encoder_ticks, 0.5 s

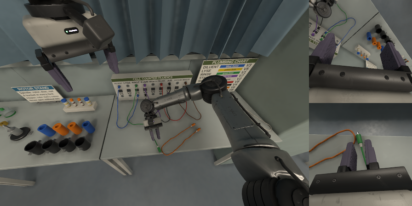R joints 90 46 -114 98 -41 86 -117, 398 -211 69, -74 33 -59, 41 91 0, 20. L joints 137 -1 -106 64 139 -98 62, 471 -76 477, 0 0 -100, 0 100 0, 94. Torso joints 257. Base. Camera 220 -51 605, 51 -44 -74, -65 -76 0
3072,2574,753,3162,1577,3031,720,20,3605,2032,842,2773,3627,933,2752,94,257,0,0,2048

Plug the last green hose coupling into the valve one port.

3070,2550,755,3158,1554,3077,683,20,3605,2032,843,2772,3627,933,2751,94,257,0,0,2048
